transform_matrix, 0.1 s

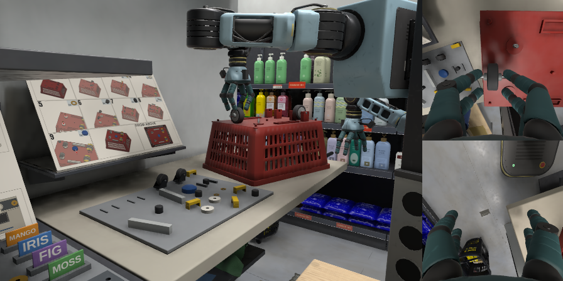R 334 -301 46, 0 0 -100, 0 100 0, 112, tips 19 -66 131, 19 66 131, -19 66 131, -19 -66 131. L 425 220 239, 0 0 -100, 6 -100 0, 33, tips 19 25 131, 19 -25 131, -19 -25 131, -19 24 131. Base. Camera -444 859 303, 84 -52 -17, -52 -85 0
right matrix: -1.000 0.000 -0.002 0.334 0.000 1.000 0.000 -0.301 0.002 0.000 -1.000 0.046; gripper: 0.112; thumb: 0.019 -0.066 0.131; index: 0.019 0.066 0.131; middle: -0.019 0.066 0.131; ring: -0.019 -0.066 0.131
left matrix: 0.998 0.063 -0.002 0.425 0.063 -0.998 0.002 0.220 -0.002 -0.002 -1.000 0.239; gripper: 0.033; thumb: 0.019 0.025 0.131; index: 0.019 -0.025 0.131; middle: -0.019 -0.025 0.131; ring: -0.019 0.024 0.131
base: 0.000 0.000 0.000

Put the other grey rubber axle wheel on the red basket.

right matrix: -1.000 0.000 -0.001 0.334 0.000 1.000 0.000 -0.301 0.001 0.000 -1.000 0.046
left matrix: 0.998 0.063 -0.001 0.425 0.063 -0.998 0.001 0.220 -0.001 -0.001 -1.000 0.228; ring: -0.019 0.025 0.131
base: 0.000 0.000 -0.001
